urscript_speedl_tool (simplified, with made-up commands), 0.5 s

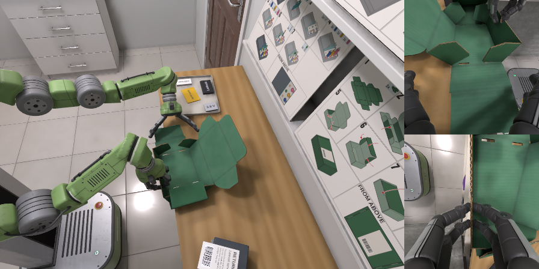R -122 807 368, 20 98 6, 93 -21 32, 0, tips 19 -6 146, 18 7 146, -18 6 147, -18 -7 147. L -87 832 593, 16 62 -77, -98 0 -20, 126, tips 18 101 127, 18 -100 130, -18 -103 129, -18 103 129. Base. Camera 862, 3 81 59, 100 -4 0

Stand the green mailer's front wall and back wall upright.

right: speedl(in_tool([0.000, 0.000, 0.000, 0.00, 0.00, 0.00]), a=5)
right: rq_move(243)
right: set_thumb([0.000, -0.039, 0.014])
right: set_index([0.000, 0.052, 0.021])
right: set_middle([0.000, 0.053, 0.024])
right: set_ring([0.000, -0.055, 0.024])
left: speedl(in_tool([0.000, 0.000, 0.000, 0.00, 0.00, 0.00]), a=5)
left: rq_move(0)
left: set_thumb([0.000, 0.000, 0.000])
left: set_index([0.000, 0.000, 0.000])
left: set_middle([0.000, 0.000, 0.000])
left: set_ring([0.000, 0.000, 0.000])
set_base([0.000, 0.000, 0.000])
